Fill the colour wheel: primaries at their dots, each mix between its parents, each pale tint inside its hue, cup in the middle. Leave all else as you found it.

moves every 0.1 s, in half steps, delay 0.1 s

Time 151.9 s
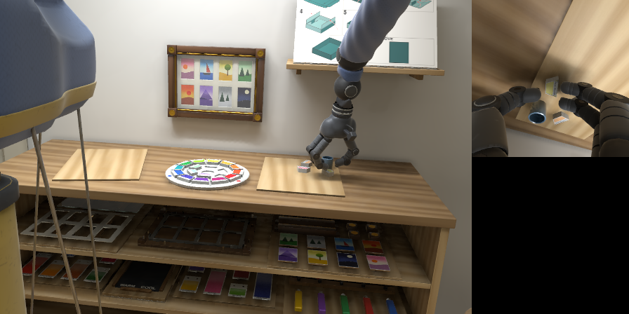C516 R577608587494598520404500473030t500473659i515526661m485526660e577466476

hold
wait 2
R496496498
hold
R497496500
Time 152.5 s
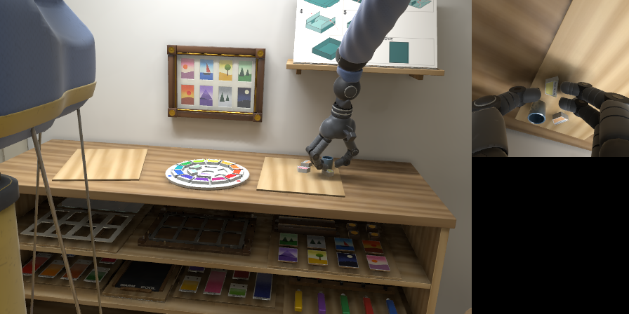C516 R577608587494598520404500473030t500473659i515526661m485526660e577466476

hold
hold
R496502498
R494510499
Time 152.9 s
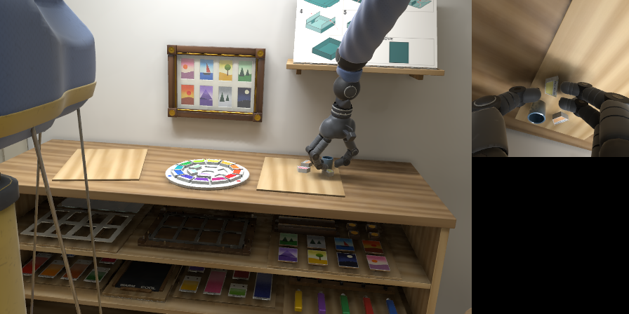C516 R577608587494598520404500473030t500473659i515526661m485526660e577466476

R496514501
R497512500t500506500i500495500m500496500
R499508498i500489500m500489500
R499504498t500506500i500494500
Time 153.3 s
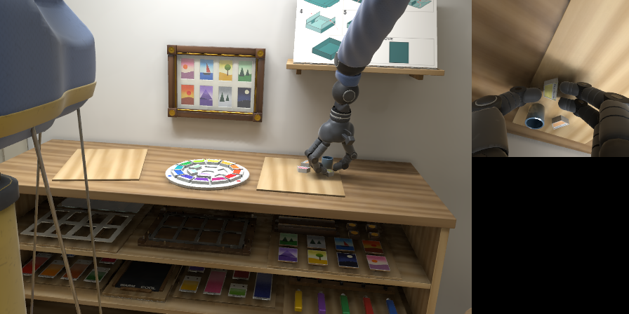C516 R576612588494598520404500473022t500477659i515521661m485522660e577467478

Ri500494499m500495500
Rt500499499i500499499m500500499
Rt500501498i500497498m500499498
Rt500504497i500495497m500497497
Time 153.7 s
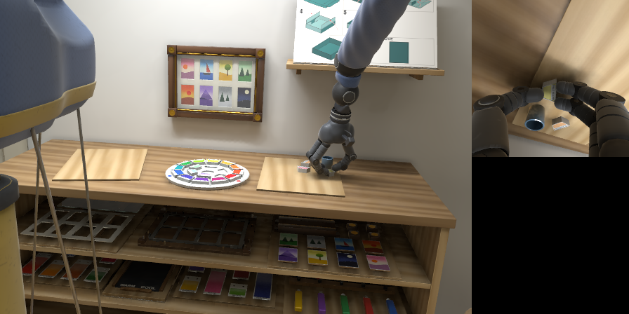C516 R576612588494598520404500473018t500477658i515518660m485518660e577467478

R497496497m500496498
R497492497t500506498i500495499m500495499
R497486497m500495499
R494472499500502500500i500495499
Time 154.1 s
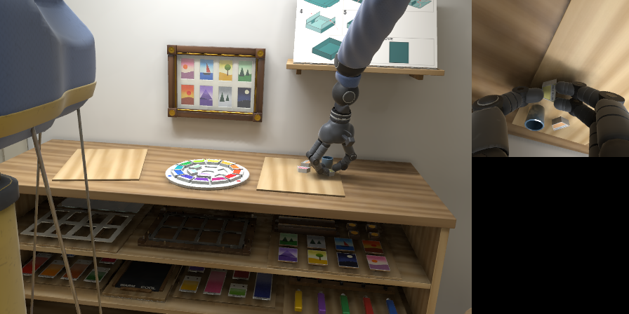C516 R576611588494598520404500473017t500477659i515517660m485517660e577467477

R486462499500508500500t500507496m500495498
R457460502500524500500
R427468503500542500500e500496503
R401480506500556500500e495500522
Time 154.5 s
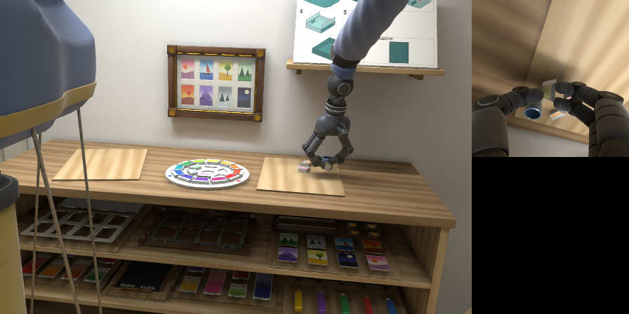C516 R569604588498598521401500489017t500477659i515517660m485516660e578465475

R389492506500564500500e492506535
R381498507500568503500e488514549
R386498506500568503500
R387494507500568500500
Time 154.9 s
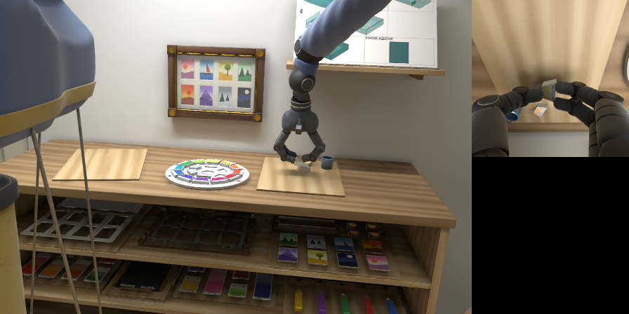C516 R546604590507598520407500536017t500477659i515517660m485516660e576467483

R389498506500568500500
R388496509498566501500
R389498506498566501500
R390496508500566500500
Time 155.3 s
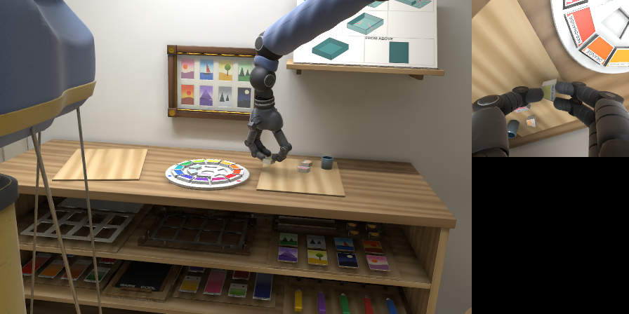C516 R524604591516598514433500574017t500477659i515517660m485516660e569472501

R389498506500566500500e450526600
R389498506498566501500e443522604
R387500507498568501500e437524603
R388500509498568501500e430520604
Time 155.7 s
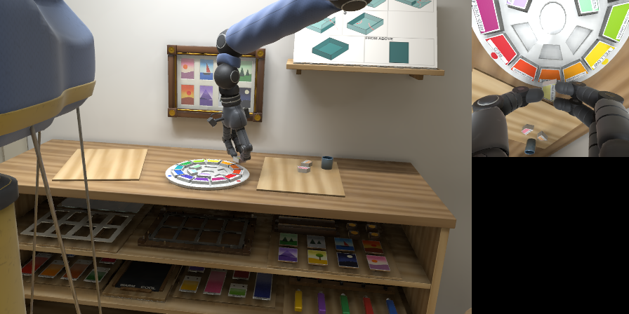C516 R501604592520598506475500597017t500477659i515517660m485516660e558477522

R397504507500562500500e432500597
R414504506500552500500e436482586
R444506502500534500500e458482556
R474506500498516501500e477486529
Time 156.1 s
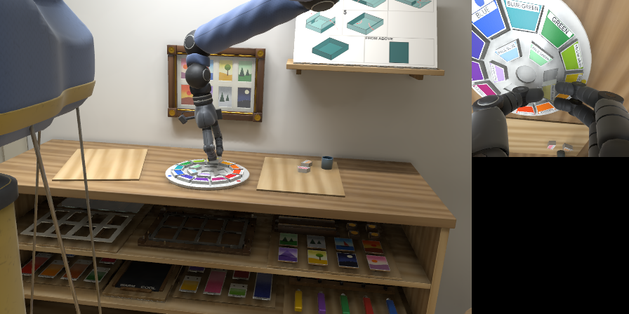C516 R483605594521598498512500599017t500477659i515517660m485516660e545475540

R493506498498506501500e492488512
Re495482509
Re495480509
R497498500
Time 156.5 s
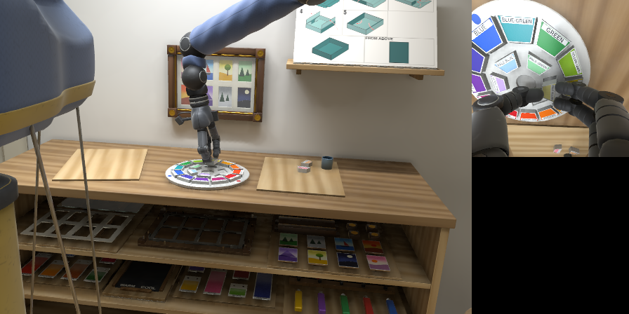C516 R483607594521598497514500599017t500477659i515517660m485516660e543471543

Re500490503
R499498496
hold
hold
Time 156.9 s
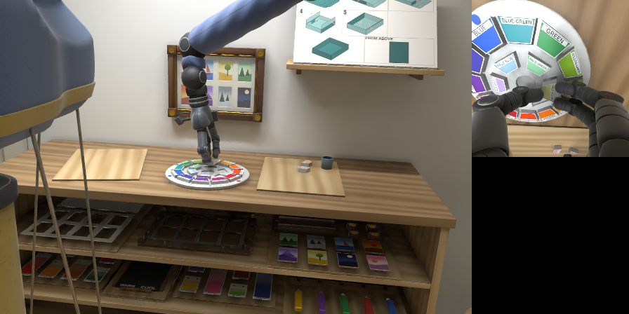C516 R483607593520598497514500599017t500477659i515517660m485516660e543469543

hold
hold
hold
R499498498
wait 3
R500502500500502503500
R503506500499504508500
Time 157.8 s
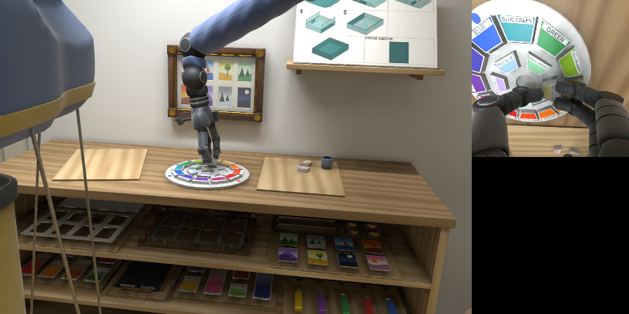C516 R483607593520598497514500599017t500477659i515517660m485516660e543470543

R502510499
R499508498
R496506498
R496504498t500506497i500497500m500497499
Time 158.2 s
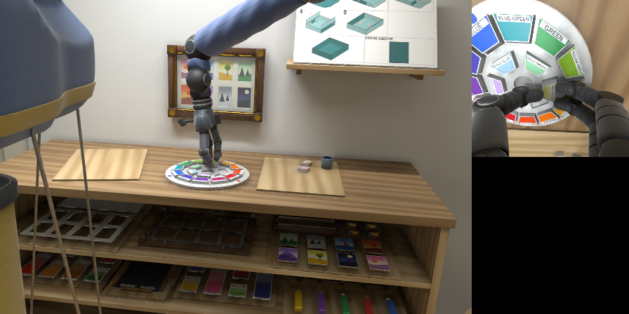C516 R483609594517599496516501599017t500477659i515517660m485516660e544471541

Rt500502499i500499500m500499500
Rt500499500i500501500m500501500
Rt500497500i500502500m500502500
Rt500496500i500503500m500504500
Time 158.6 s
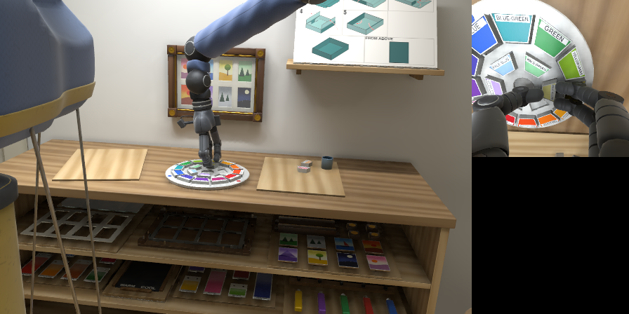C516 R483610594517599496516501599018t500477659i515518661m485517660e544471541

Rt500495500i500505500m500505500
Rt500498500i500506500m500506500
Rt500501500i500506500m500504500
Ri500505500
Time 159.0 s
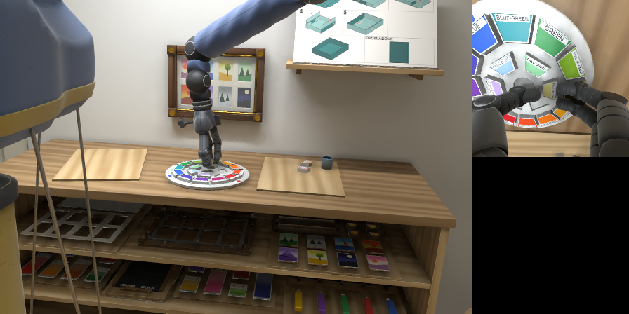C516 R483610594517599496516501599027t500473659i515522660m485523660e544471541

Ri500505500
hold
hold
hold
R498494501
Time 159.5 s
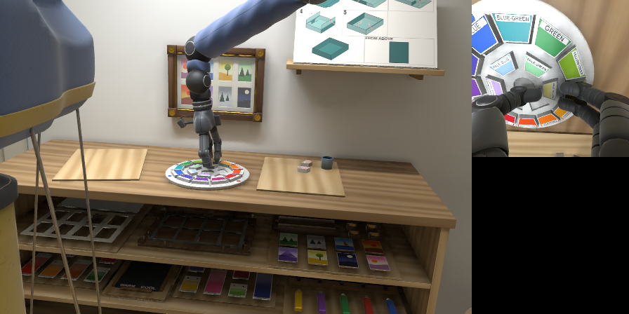C516 R483610593517599496516501599027t500474659i515525659m485524660e544471541

R500490500
R502480499i500502502
R509472495501502502500
R532472489504502507500
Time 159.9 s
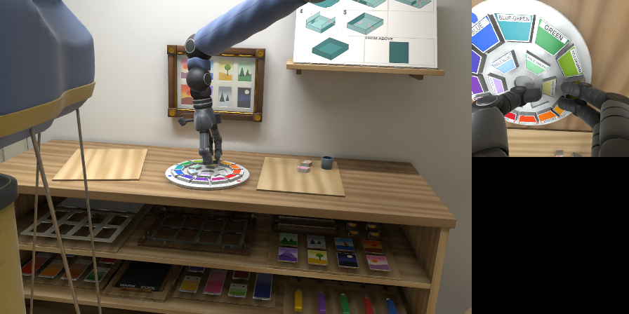C516 R484607594516599496516501599028t500474659i515526661m485524660e546470540

R560478482509504514500i500498500e566480417
R587488480512506518500e580474390
R600492480512506521500e585486368
R611496484515506524500e579498357
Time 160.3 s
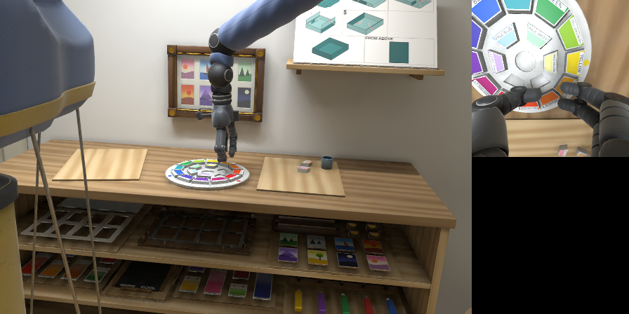C516 R500604591505600503520496598028t500474659i515525661m485524660e561465519

R619498487516506526500e571502353
R627498494517506527500e559504358
R632498500516506529500e547502371
R633498507517508530500e533506395
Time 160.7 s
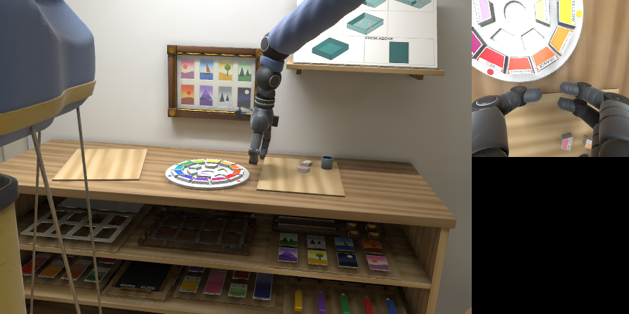C516 R525605590486598513525491596028t500474659i515525661m485524660e573465491

R634498514516508529500e521508418
R622498516514506527500e512510451
R599504517512504521500
R568504514509504514500
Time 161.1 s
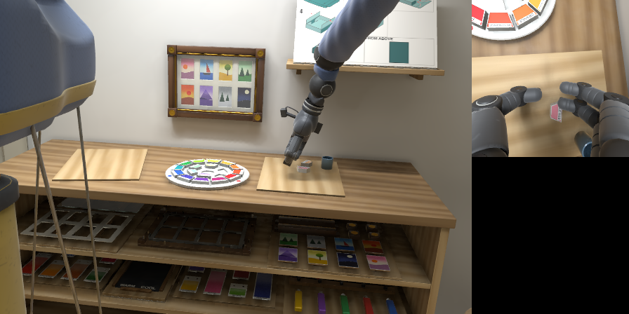C516 R550605593468592523532488594027t500474659i515525661m485524660e577467479

R535504508505504506500
R510502502503502503500
R499500498
hold
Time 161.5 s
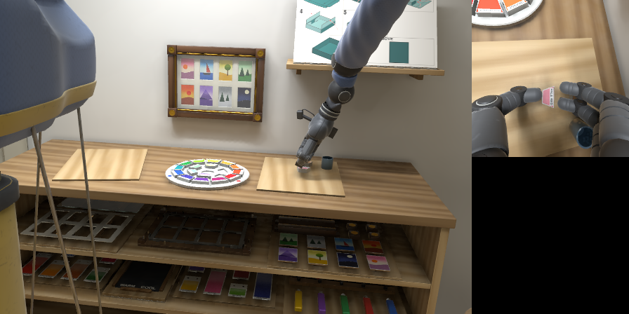C516 R555606595465590525534487593027t500474659i515525661m485524660e577468479

R499498498
hold
hold
R496498498
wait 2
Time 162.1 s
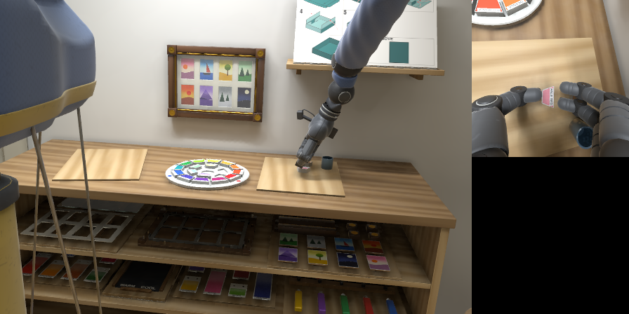C516 R555607595465590525534487593027t500474659i515525661m485524660e577468479

hold
R497504497
R499510496
R497514497
R499512498t500504500i500495500m500496500
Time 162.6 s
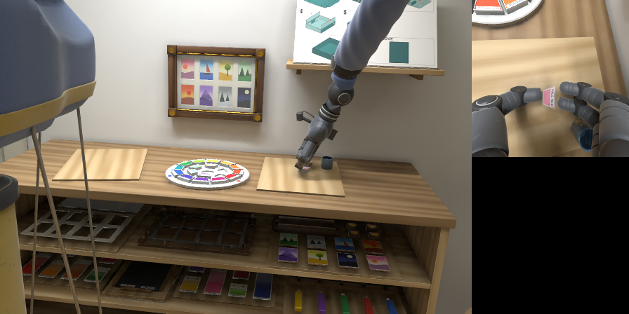C516 R555609594465590525534487593027t500474659i515525661m485524660e576469479

R496508498t500505500i500494500m500495500
R497502497m500495500
Rt500503500i500494500m500495500
R499498498t500503500m500498500
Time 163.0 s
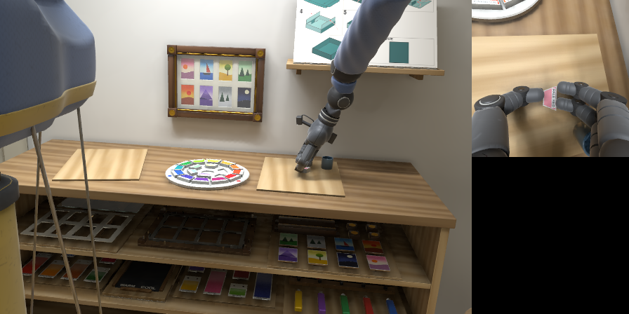C516 R555611594465590525534487593018t500479659i515519661m485519660e576470480

Rt500500499i500499499m500499499
Rt500502497i500499498m500497498
Rt500504497i500498498m500496498
R497492497t500504497
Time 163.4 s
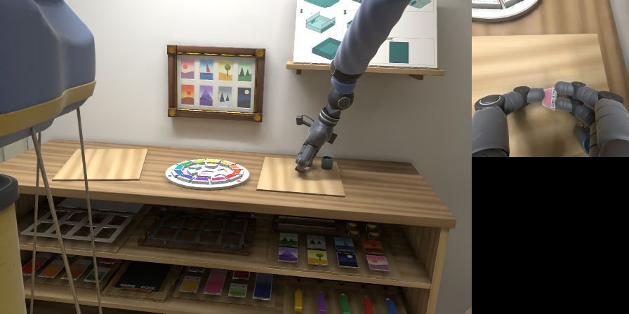C516 R555611594466590525534487593016t500479658i515516659m485518660e576470480

R497484497t500506498i500496499m500494499
R496472498m500494498
R493462498i500498500
R482462494t500502499i500501501m500494497
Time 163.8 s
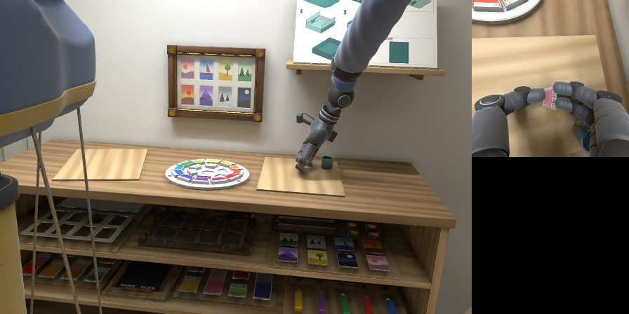C516 R555608594466590525534487593013t500481658i515512658m485519661e577468478

R465470490t500501499
R441482481e502492490
R421490477t500502499m500495498
R409494474
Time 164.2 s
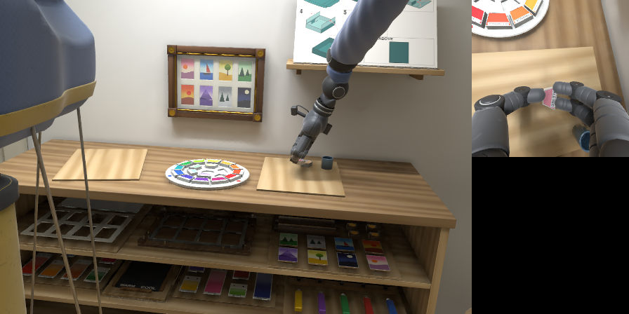C516 R546603592466590525534487593014t500480659i515513659m485518660e578466474

R406498471500498500500
R406498471500494500500
R406496471500486500500e498502507
R406496474500466500500e494498534
